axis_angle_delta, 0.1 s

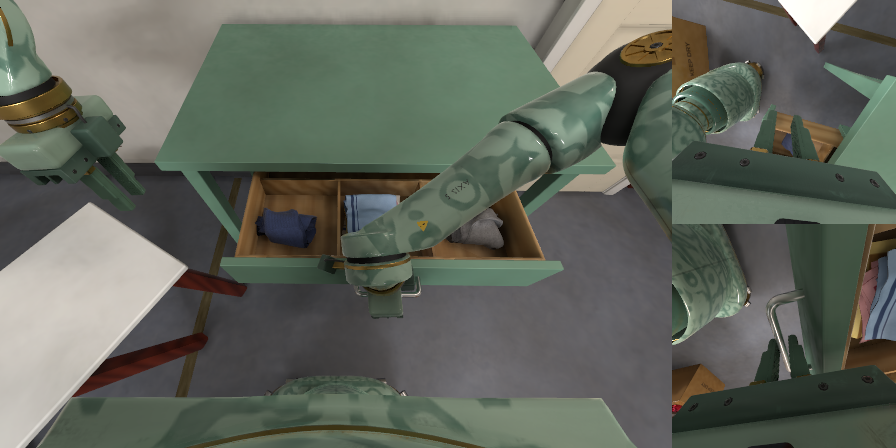R 342 -98 702, 4 -25 -97, 100 -1 4, 14. L 437 306 880, -14 -7 -99, 99 0 -14, 21. Base. Head 0 60. Camera 212 0 1185, 50 0 -87, 0 -100 0

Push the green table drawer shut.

right position: 2.4 0.0 0.0; rotation: 0.19 -0.98 -0.01 2.5; gripper: 1.4
left position: 0.0 0.0 0.0; rotation: -0.64 0.22 -0.74 0.1
base: 0.0 0.0 0.0
